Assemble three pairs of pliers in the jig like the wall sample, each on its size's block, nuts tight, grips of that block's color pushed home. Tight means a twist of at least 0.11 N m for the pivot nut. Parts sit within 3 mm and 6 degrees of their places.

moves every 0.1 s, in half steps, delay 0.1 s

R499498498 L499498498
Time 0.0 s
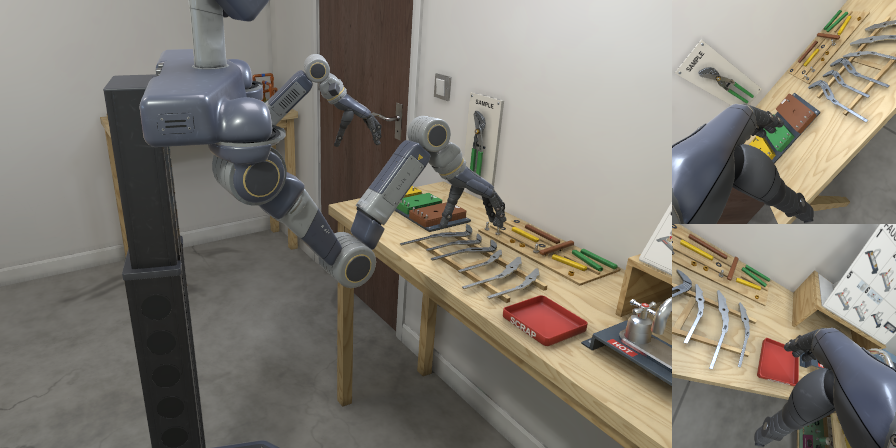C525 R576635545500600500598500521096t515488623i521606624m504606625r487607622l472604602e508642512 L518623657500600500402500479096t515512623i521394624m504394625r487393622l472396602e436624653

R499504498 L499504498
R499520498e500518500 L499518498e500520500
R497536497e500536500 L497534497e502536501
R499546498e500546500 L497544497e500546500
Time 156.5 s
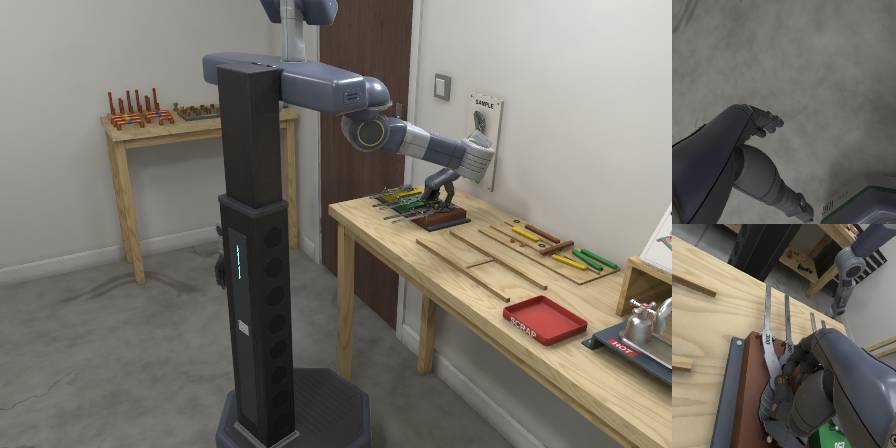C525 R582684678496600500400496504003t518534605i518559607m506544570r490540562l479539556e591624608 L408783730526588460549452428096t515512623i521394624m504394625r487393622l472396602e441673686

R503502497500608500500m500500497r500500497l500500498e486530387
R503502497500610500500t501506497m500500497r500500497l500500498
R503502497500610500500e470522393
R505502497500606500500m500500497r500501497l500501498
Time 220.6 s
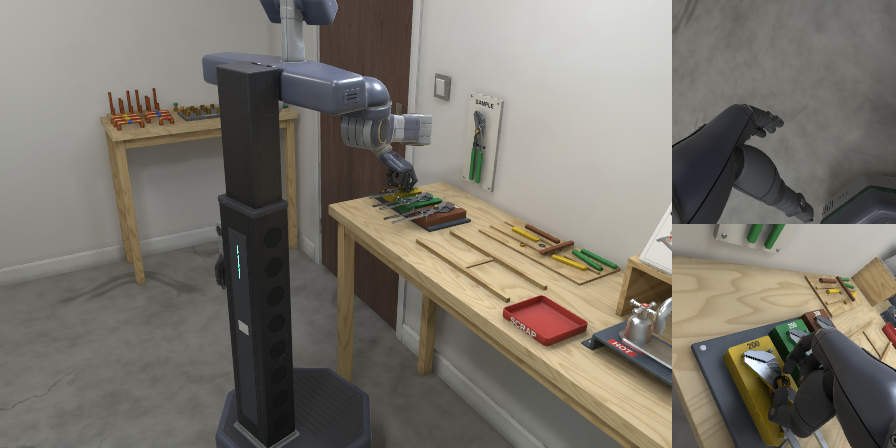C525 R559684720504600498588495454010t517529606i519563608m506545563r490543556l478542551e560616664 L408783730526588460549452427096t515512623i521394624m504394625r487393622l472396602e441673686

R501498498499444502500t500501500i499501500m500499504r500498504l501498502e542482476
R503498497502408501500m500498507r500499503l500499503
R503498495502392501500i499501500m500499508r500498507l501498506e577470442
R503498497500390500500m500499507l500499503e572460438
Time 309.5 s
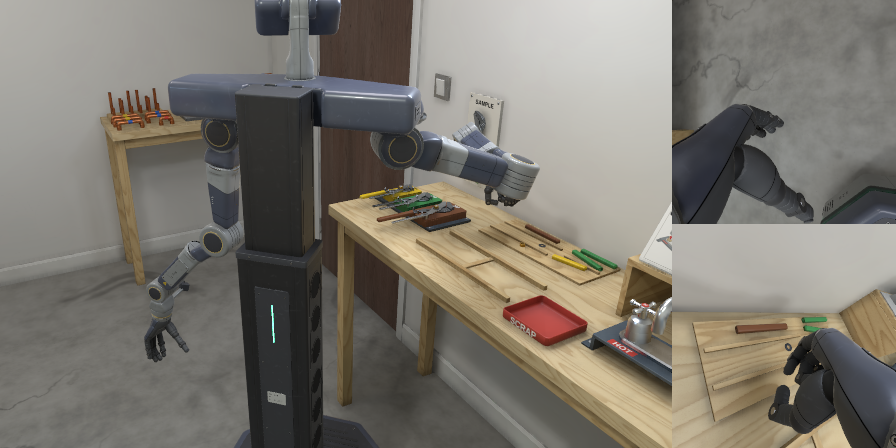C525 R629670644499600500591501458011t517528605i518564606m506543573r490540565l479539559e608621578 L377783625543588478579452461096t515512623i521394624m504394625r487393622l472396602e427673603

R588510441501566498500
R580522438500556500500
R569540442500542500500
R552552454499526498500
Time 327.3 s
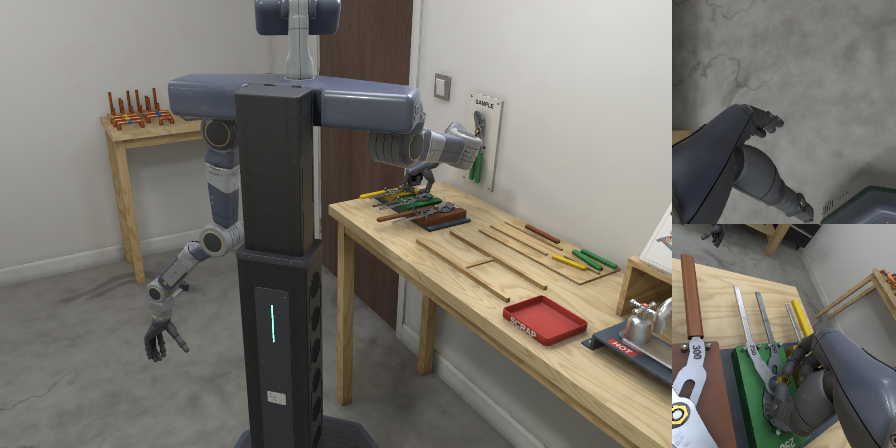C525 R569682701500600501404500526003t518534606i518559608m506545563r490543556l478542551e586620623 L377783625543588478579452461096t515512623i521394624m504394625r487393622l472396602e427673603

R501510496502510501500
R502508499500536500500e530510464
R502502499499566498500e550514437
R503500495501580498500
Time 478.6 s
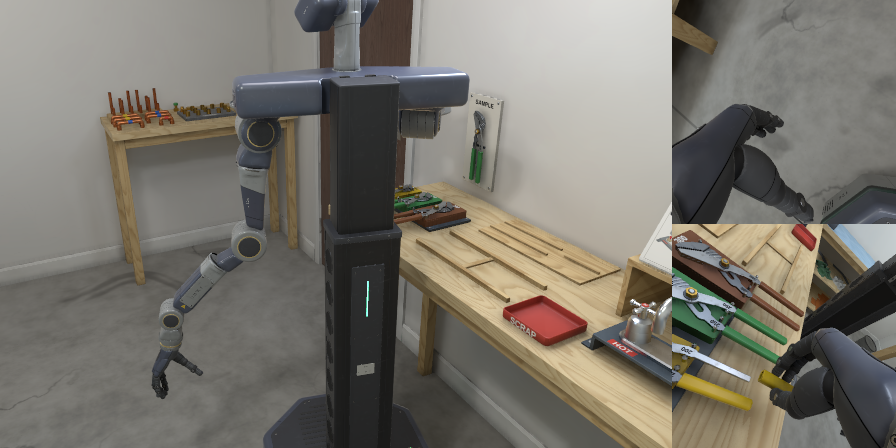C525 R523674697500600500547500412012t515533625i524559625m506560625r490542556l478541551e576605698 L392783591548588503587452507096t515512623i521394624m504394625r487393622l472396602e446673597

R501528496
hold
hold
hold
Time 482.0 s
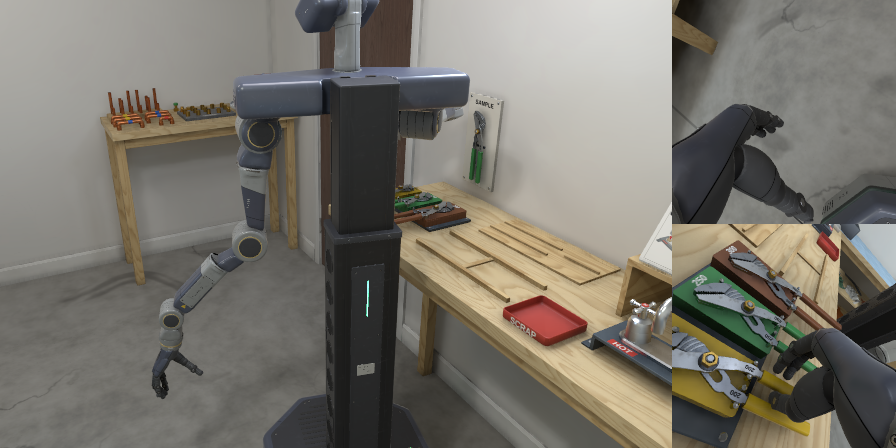C525 R541682707499600499545500411022t514528625i524565626m506565626r490542558l478541552e587606695 L392783591548588503587452507096t515512623i521394624m504394625r487393622l472396602e447673597

R497500495r500499502l500499501
R475500483
R450500470502498499500
R435498462502496499500l501499501
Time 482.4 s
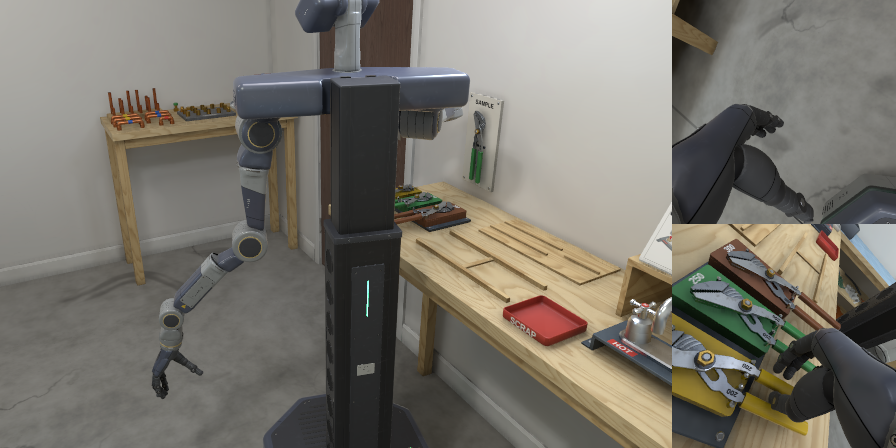C525 R538682705500600500545500411022t515528625i524565626m506565626r490541560l478540554e584607696 L392783591548588503588452507096t515512623i521394624m504394625r487393622l472396602e447673597

R432498459500496500500
R437500463500496500500l501500500e453506512
R448500470t500506500i499495500m500495500r500500506l501499505e456502511
R471500484i499494500
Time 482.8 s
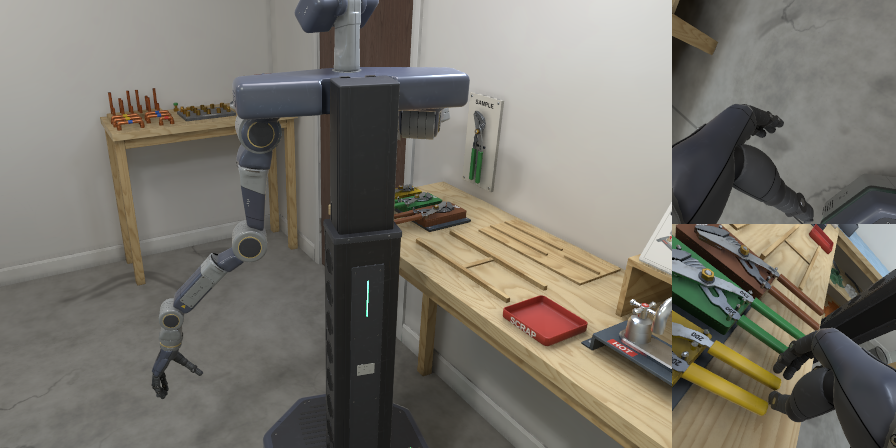C525 R524682697501600501548500412022t515528625i524565626m506565626r490541561l478540555e574608698 L392783591548588503587452507096t515512623i521394624m504394625r487393622l472396602e446673597

R490500497t500507500i500494500m500494500
R498500506t500506500i500494500m500494500r500500501
R498502506t500506500i500494500m500494500
R501502504t500506500i500494500m500494500
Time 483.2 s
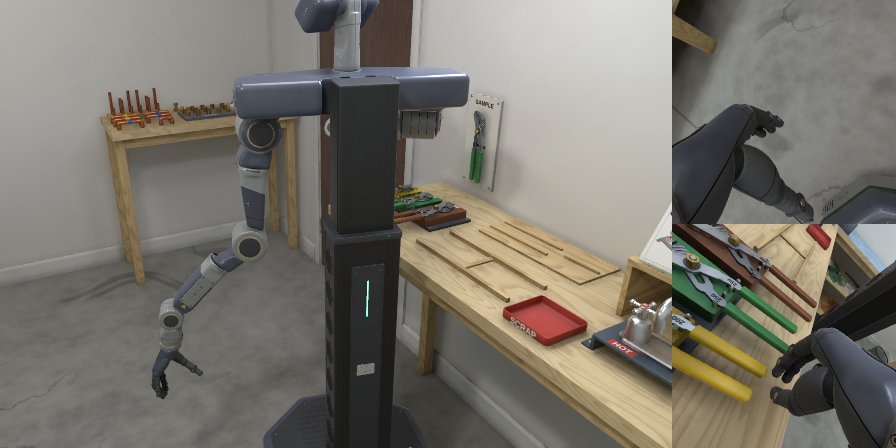C525 R521682697500600501548500412006t515536625i524557626m507558626r490541566l479539560e573609699 L392783591548588503587452507096t515512623i521394624m504394625r487393622l472396602e447673597

R504500501t500506499i500494499m500494499
R506498502t501507498i499496499m500497499
R508498502t502518493i498491497m499492496r500500498l500501498
R512498503t502522491i497490496m499491495r500500497l501500497
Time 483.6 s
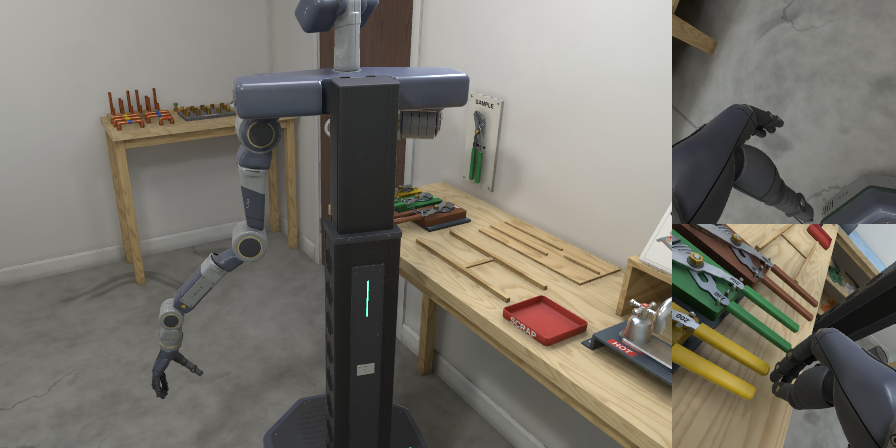C525 R521683698500600500548500412000t515543624i523552625m506552625r490540566l479539559e573609699 L392783591548588503587452507096t515512623i521394624m504394625r487393622l472396602e447673597

R514500504t501511496i499494498m499495498r500500497l501500497
R515500506t501502499i500499499m500499499r500500497l501501497
R514500508r500500497l500500497
R520500511m500499499r500500497l500500498
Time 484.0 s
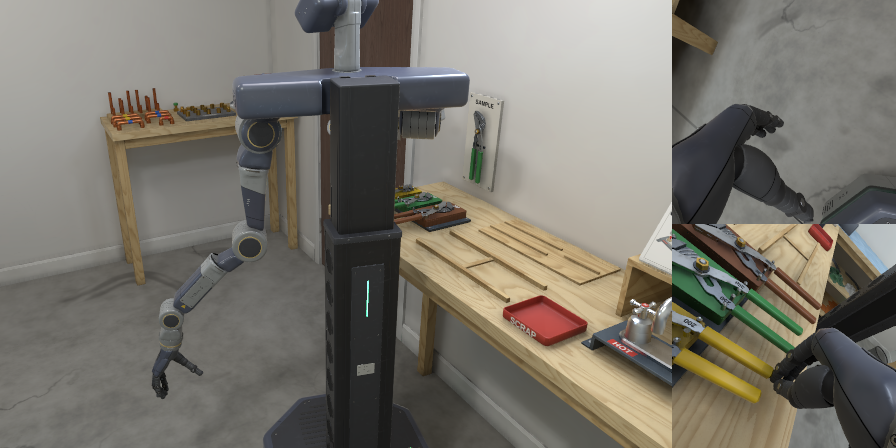C525 R523682699500600500548500412000t515544624i524551625m506552625r490540562l479539556e575609698 L391783591548588503587452507096t515512623i521394624m504394625r487393622l472396602e447673597

R525500515r500501498l500501499
R530500518t500503499m500499500
R534500521i501499500l500501500
R537500524
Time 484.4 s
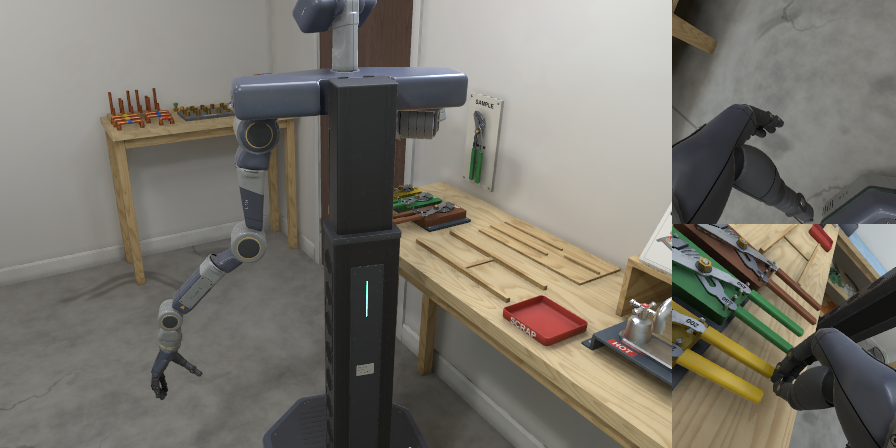C525 R524682699498600499548500412000t514543624i522551625m506552625r490541560l479540554e577609698 L391784591548588503587452507096t515512623i521394624m504394625r487393622l472396602e447673597

R541502525e508486500
R542502528r500500501
R544502530i502499500
R544502530
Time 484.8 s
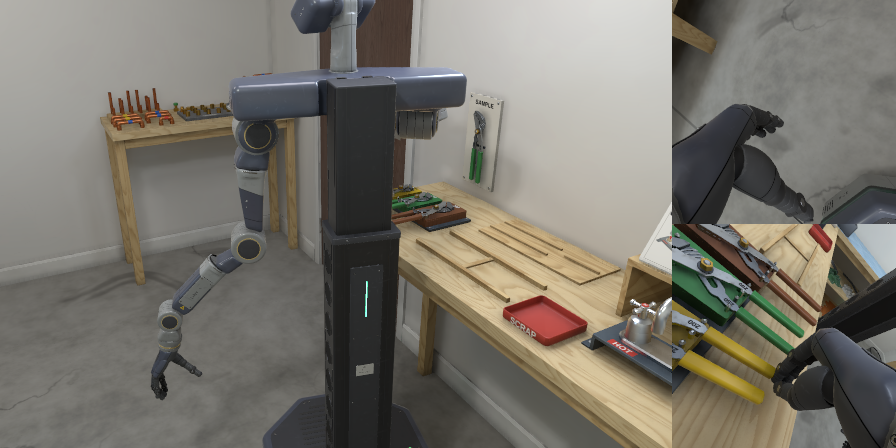C525 R524682699497600498548500412000t514543624i522551625m506552625r490541560l479540554e578608698 L391784590548588503587452507096t515512623i521394624m504394625r487393622l472396602e447674597

R544502528
hold
hold
R532502521t500503499i503499500
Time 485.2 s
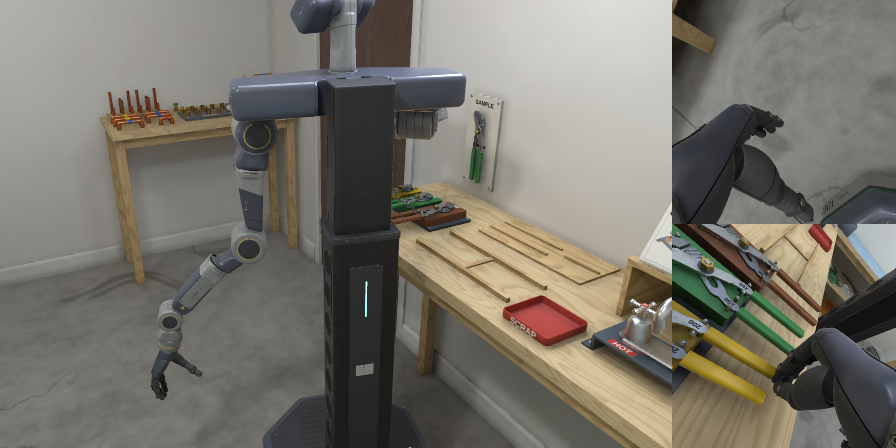C525 R524682699496600498547500412000t514543624i521551625m506552625r490541561l479540554e578608697 L391784591548588503587452507096t515512623i521394624m504394625r487393622l472396602e448674597

R518502511
R507502504
R498502499i502500500
R493500496
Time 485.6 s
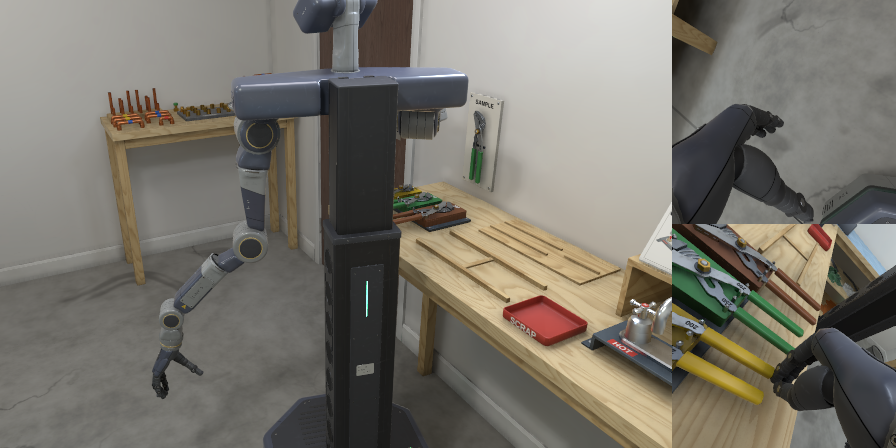C525 R523682699499600500547500412000t514543624i523551625m506552625r490541561l479540554e576609698 L392783591548588503588452507096t515512623i521394624m504394625r487393622l472396602e447674598

R488494491t500502499i501501500
R490470491t499488502i502513503m501512503r500500501l500500502e488482505
R495438495500498500500t499462503i503536503m501535504r500499503l500499504e501458504
R504412499t500447499i501549499m500548501r500498504e507430504
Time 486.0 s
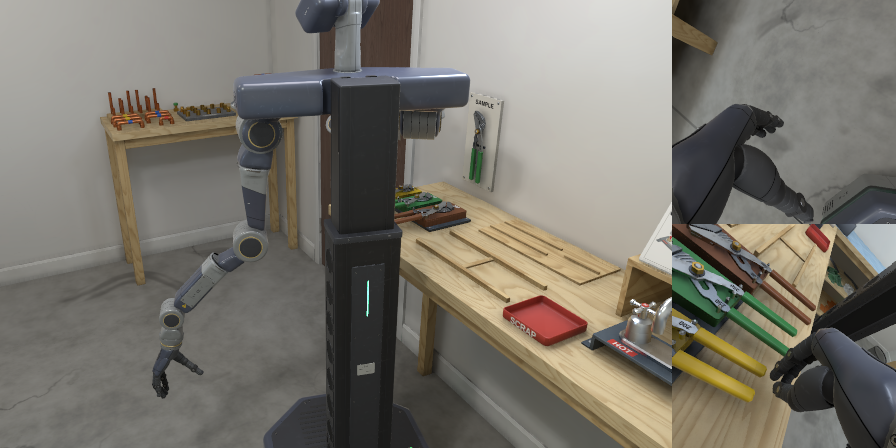C525 R521674698500600500548500412038t513522627i527574629m507574629r490541563l478540557e574605699 L392783591548588503587452507096t515512623i521394624m504394625r487393622l472396602e447674597

R510398501500504500500t501456496i499541495m499539498l501499503e509408498
R516402502500522500500i497523495m499524496r500500502l500500502e523412490
R522418504500544500500t500491498l500500501e542440482
R531436508500562500500r500501501e565464474
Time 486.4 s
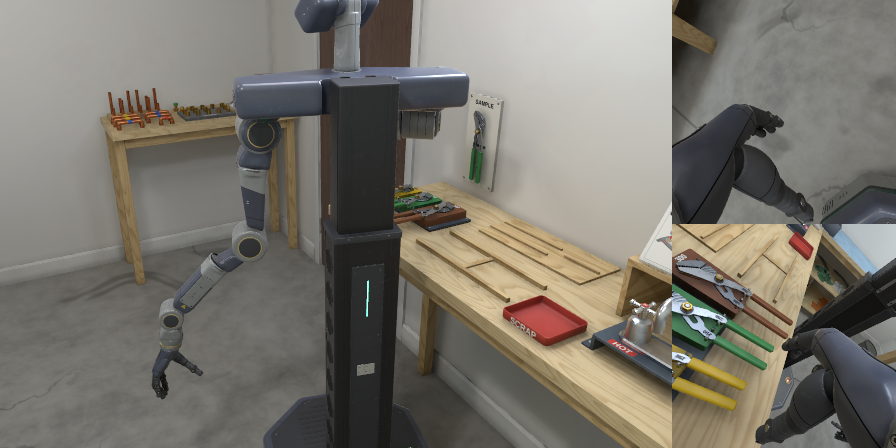C525 R525654699500600501527501404096t514487623i524607624m506606626r490540565l478539559e580587697 L391783591548588503587452507096t515512623i521394624m504394625r487393622l472396602e447673597

R542452513499568502500t501500500i499499500e577478467
R567470522498548501500e574484464
R584484526498522499500e563490465
R577494522500508500500e546498473
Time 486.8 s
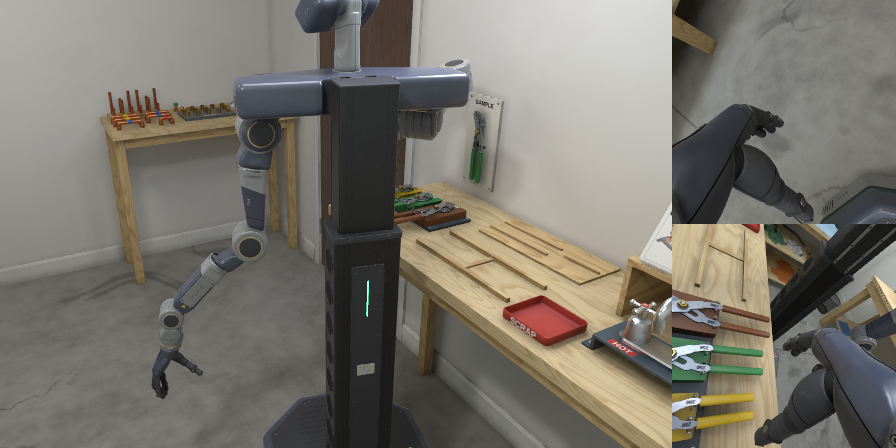C525 R537648703500600500498500400096t515488623i523605624m506606625r490540566l478539559e595583689 L392783591548588503587452507096t515512623i521394624m504394625r487393622l472396602e447673597

R558498517e530498481
R531500508
hold
hold
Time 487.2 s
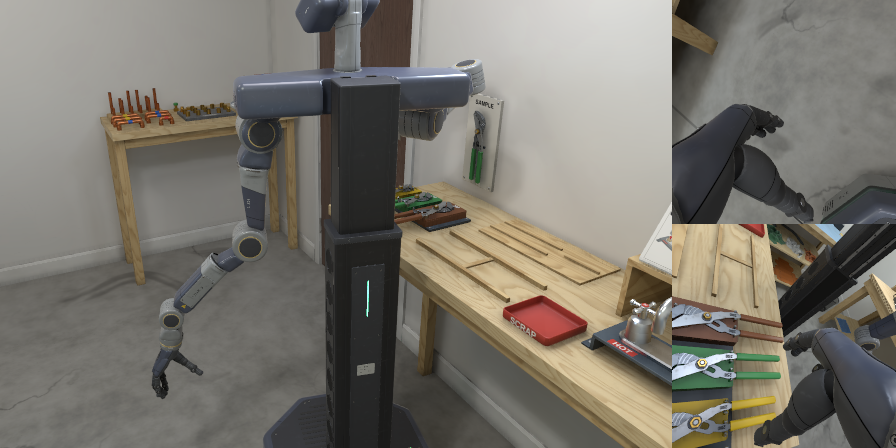C525 R545648705500600500497500400096t516488623i523605624m506606625r490540566l478539559e600583686 L392783591548588503588452507096t515512623i521394624m504394625r487393622l472396602e447673597

hold
hold
hold
hold
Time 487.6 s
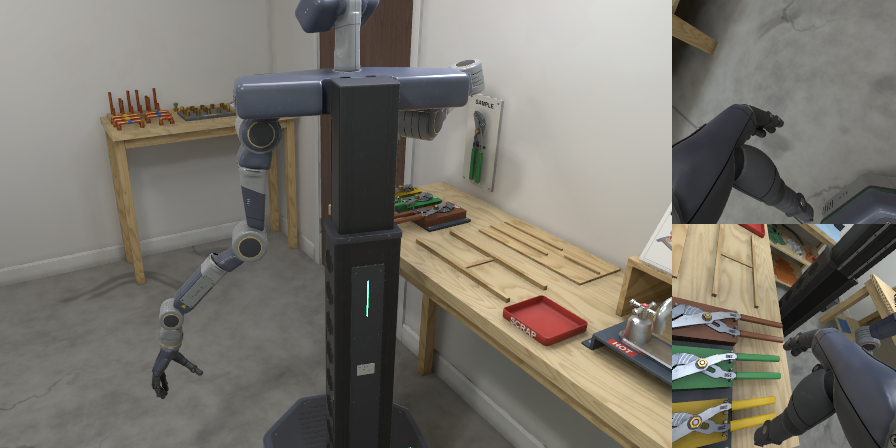C525 R545648705500600500497500400096t516488623i523605624m506606625r490540566l478539559e600583686 L392783591548588503587452507096t515512623i521394624m504394625r487393622l472396602e447673597

hold
hold
hold
hold
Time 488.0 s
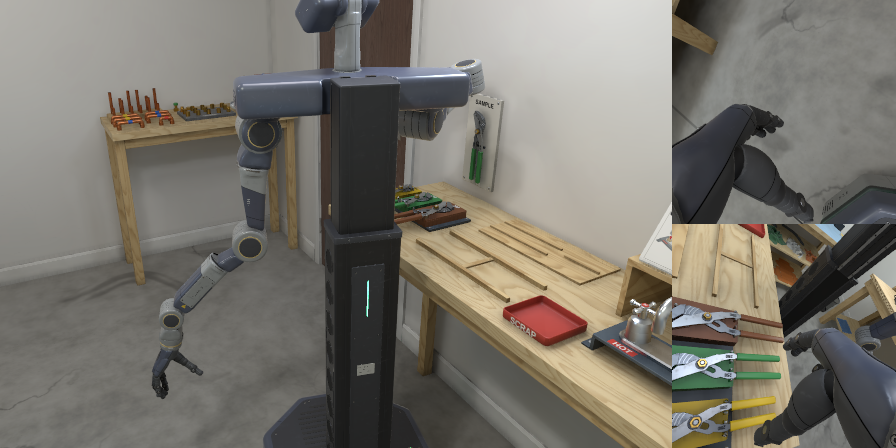C525 R545648705500600500497500400096t516488623i523605624m506606625r490540566l478539559e599583686 L392783591548588503587452507096t515512623i521394624m504394625r487393622l472396602e447673597

hold
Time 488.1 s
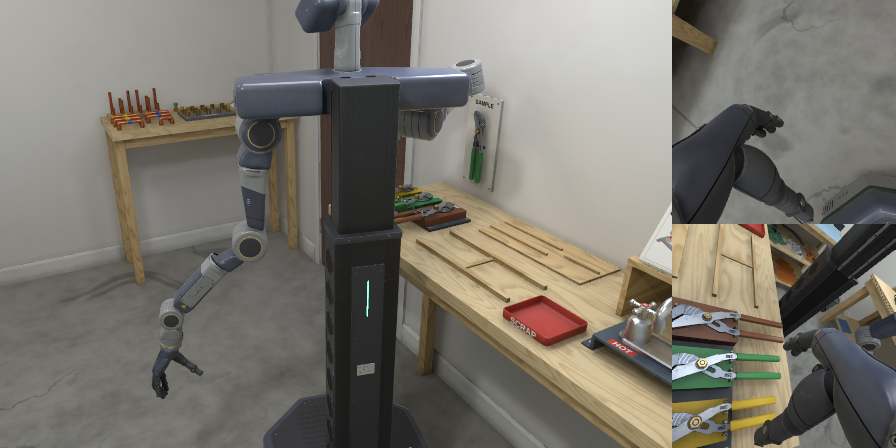C525 R545648705500600500497500400096t516488623i523605624m506606625r490540566l478539559e599583686 L392783591548588503587452507096t515512623i521394624m504394625r487393622l472396602e447673597

hold
hold
hold
hold
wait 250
done
